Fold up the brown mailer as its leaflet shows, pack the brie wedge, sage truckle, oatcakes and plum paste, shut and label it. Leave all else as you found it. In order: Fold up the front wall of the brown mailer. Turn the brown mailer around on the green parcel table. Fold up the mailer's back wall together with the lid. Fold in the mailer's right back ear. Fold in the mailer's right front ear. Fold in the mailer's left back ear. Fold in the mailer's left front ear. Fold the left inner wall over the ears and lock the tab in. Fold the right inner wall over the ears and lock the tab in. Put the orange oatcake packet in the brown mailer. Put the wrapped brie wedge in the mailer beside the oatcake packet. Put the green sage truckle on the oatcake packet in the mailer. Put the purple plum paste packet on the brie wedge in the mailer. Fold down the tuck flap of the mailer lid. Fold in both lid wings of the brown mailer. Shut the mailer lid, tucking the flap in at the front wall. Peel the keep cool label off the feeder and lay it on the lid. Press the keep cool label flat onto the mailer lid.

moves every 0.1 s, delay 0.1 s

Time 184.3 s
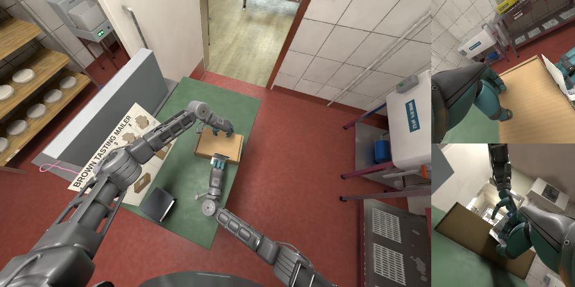C566 R504690305517555582511416554013t515532623i521559624m504561624r488558622e565651205 L508675340502600500400502503044t513485625i521426625m504426625r487425622e426614278 E505566

R500499501503500500500t501508498i499494498m500497499r500498500 L475488506t501497500
R500499502503500500500i499493498m500497499r500498500 L475489506
Rt501506499 L479492505t501499500
Rt501506499r500499500 L486494503
Ri500494498m500499500r500499500 L493496502
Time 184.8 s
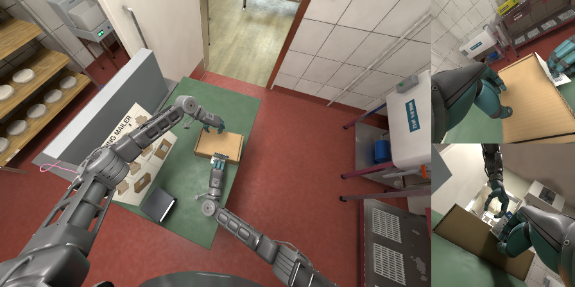C566 R504690305517551584511414550004t515537622i520556624m504556623r488555622e564651206 L497670342502600500400502503040t515481625i521426625m504426625r487425622e417612277 E505566

Ri500493498m500498500r500498500
Rt501506498 L500500501
hold
Rt501510497i500491497m500498500r500499500
Rt501514495i500488495m500497499
